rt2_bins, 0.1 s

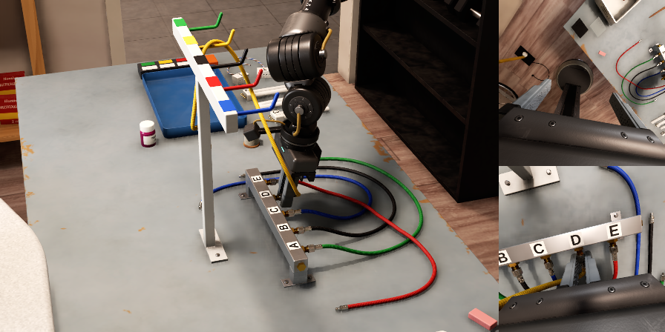R 405 -550 40, 9 -15 -98, -58 -81 7, 13. L 387 -19 408, 0 0 -100, 0 -100 0, 110. Camera 1438 223 892, -66 -55 -52, -63 77 -1

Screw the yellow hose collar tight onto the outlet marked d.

0 129 128 128 153 110 126 233 128 128 128 128 128 128 0
